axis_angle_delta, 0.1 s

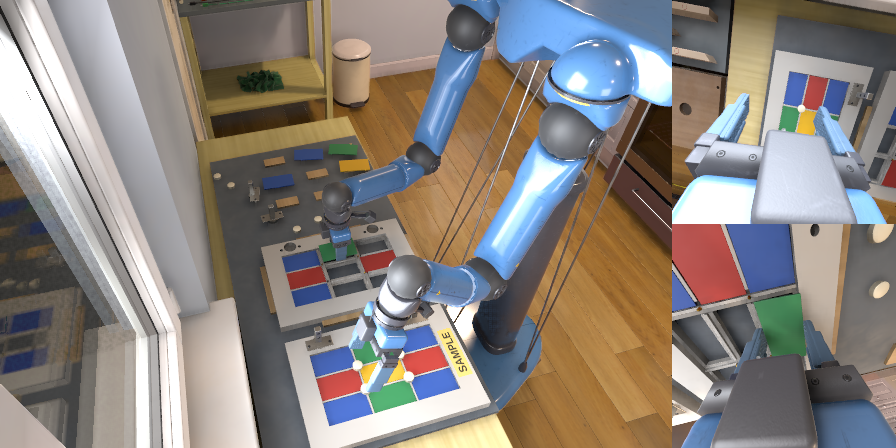R 460 -61 54, -3 -13 -99, 1 -99 13, 54. L 528 398 237, 37 14 -92, 3 -99 -14, 94. Base. Camera 701 870 1152, -17 -67 -72, -96 26 -1

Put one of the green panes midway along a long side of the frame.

right position: 0.0 0.1 -0.6; rotation: -0.91 -0.42 0.02 0.5; gripper: 4.4
left position: 0.0 0.0 0.0
